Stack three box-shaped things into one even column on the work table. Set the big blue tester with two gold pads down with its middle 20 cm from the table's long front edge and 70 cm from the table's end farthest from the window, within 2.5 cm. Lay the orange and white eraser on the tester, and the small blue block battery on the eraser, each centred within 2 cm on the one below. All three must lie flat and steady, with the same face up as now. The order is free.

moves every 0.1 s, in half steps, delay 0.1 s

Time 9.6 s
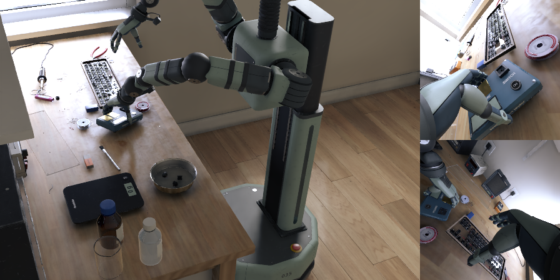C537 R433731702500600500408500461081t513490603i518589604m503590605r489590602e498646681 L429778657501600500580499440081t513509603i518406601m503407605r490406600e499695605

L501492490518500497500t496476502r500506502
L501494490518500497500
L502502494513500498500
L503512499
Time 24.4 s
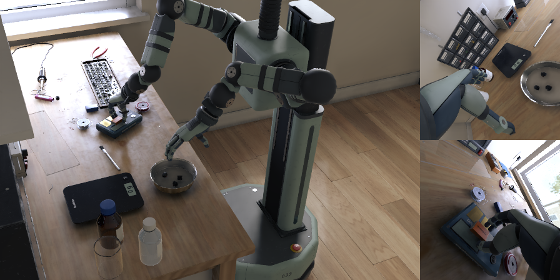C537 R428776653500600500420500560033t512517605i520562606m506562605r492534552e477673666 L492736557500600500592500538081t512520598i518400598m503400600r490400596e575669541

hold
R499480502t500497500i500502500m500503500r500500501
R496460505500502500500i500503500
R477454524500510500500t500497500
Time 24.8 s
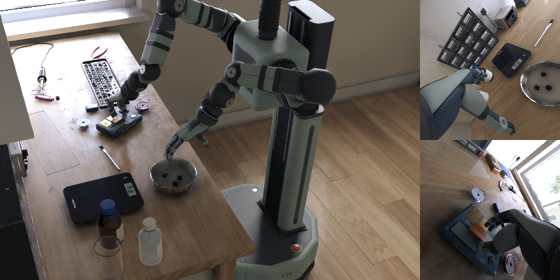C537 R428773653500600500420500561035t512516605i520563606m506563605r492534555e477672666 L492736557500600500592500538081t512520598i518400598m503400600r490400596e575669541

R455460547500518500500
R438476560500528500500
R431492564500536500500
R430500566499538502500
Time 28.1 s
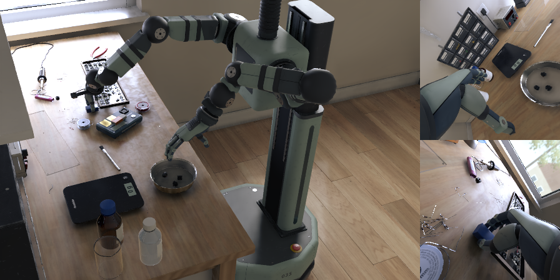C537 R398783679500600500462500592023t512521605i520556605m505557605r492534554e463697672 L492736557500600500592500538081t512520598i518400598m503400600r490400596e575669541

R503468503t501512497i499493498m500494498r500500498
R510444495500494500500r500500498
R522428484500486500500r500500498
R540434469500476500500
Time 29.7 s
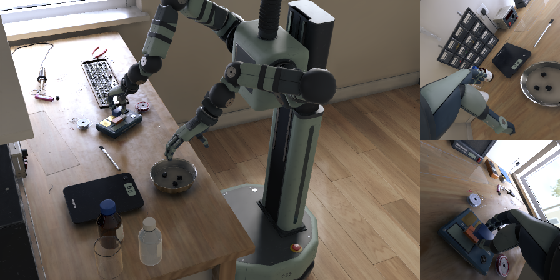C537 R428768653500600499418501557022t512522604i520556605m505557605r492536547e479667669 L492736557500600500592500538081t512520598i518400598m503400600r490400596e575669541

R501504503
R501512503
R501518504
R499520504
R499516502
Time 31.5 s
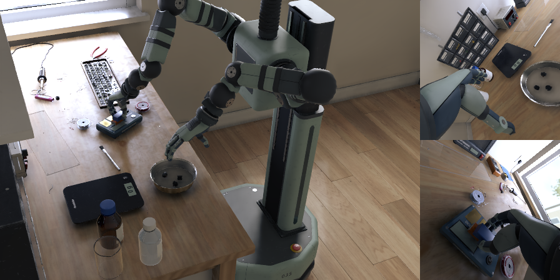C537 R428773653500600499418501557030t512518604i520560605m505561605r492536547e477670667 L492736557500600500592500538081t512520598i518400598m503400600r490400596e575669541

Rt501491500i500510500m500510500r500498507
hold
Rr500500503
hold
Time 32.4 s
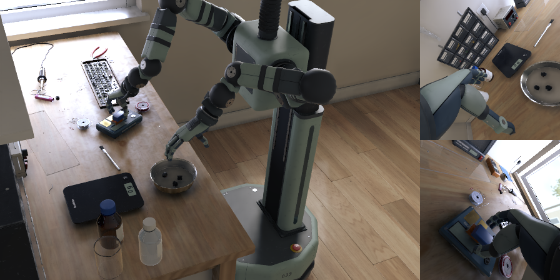C537 R428770653500600499418501557052t513507604i520571605m505572605r492534555e478668668 L492736557500600500592500538081t512520598i518400598m503400600r490400596e575669541

R516422528
R529430545
R536444558
R538454563
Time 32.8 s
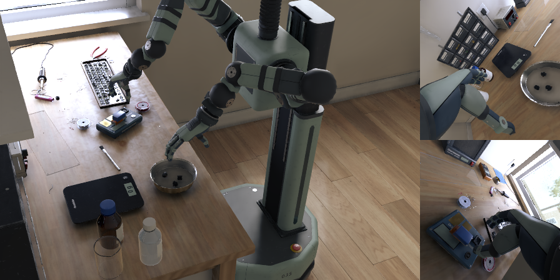C537 R432754658500600499418500557052t513507605i520571605m505572605r492534555e486656677 L492736557500600500592500538081t512520598i518400598m503400600r490400596e575669541

R535466555
R525478540
R515488524
hold
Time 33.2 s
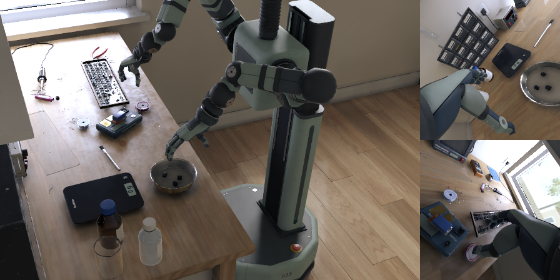C537 R439746670500600499418500557052t513507605i520571605m505572605r492534555e492648687 L492736557500600500592500538081t512520598i518400598m503400600r490400596e575669541

hold
hold
hold
hold
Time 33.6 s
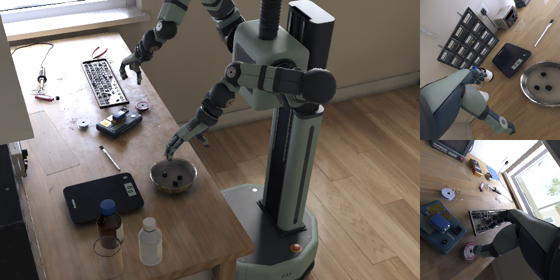C537 R440746671500600500418500557052t513507605i520571605m505572605r492534555e493647688 L492736557500600500592500538081t512520598i518400598m503400600r490400596e575669541

hold
hold
hold
hold
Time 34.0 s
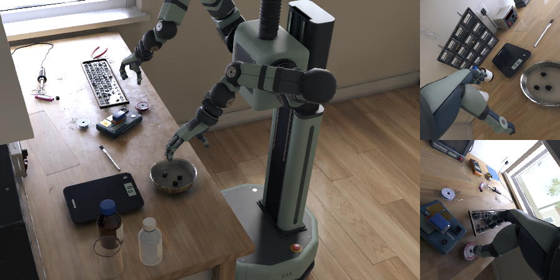C537 R440746671500600500418500557052t513507605i520571605m505572605r492534555e493647688 L492736557500600500592500538081t512520598i518400598m503400600r490400596e575669541

hold
hold
hold
hold
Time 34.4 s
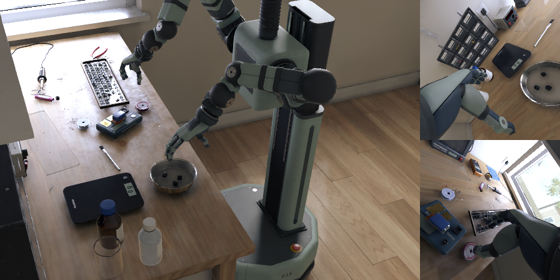C537 R440746671500600500418500557052t513507605i520571605m505572605r492534555e492647688 L492736557500600500592500538081t512520598i518400598m503400600r490400596e575669541

done
